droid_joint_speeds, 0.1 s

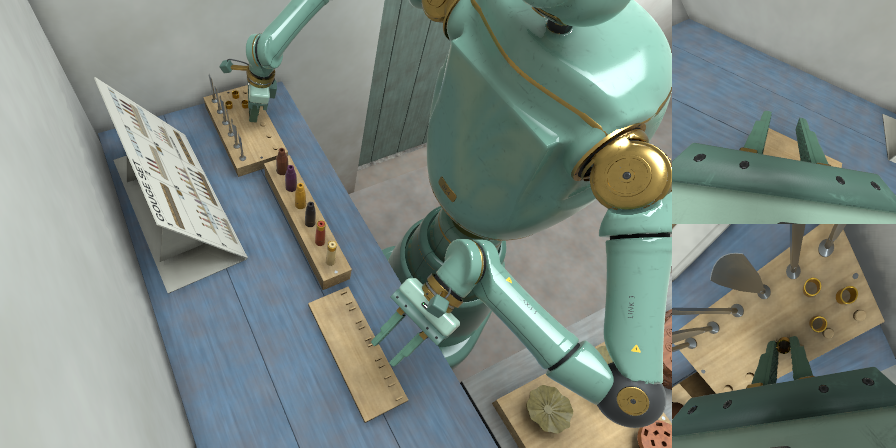R joints 28 75 -52 95 81 -64 -120, 403 -499 815, 19 -7 -98, -35 -94 -1, 18. L joints 45 55 -72 138 37 -113 -54, 438 246 965, 78 19 -60, 25 -97 1, 36. Torso joints 361. Base. Camera 688 425 1814, -28 -45 -85, -89 45 6

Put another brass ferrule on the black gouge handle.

[0.01, 0.04, 0.01, 0.05, 0.03, -0.03, 0.02, 1.00, 0.00, 0.00, 0.00, 0.00, 0.00, 0.00, 0.00, 0.67, 0.000, 0.000, 0.000, 0.00]
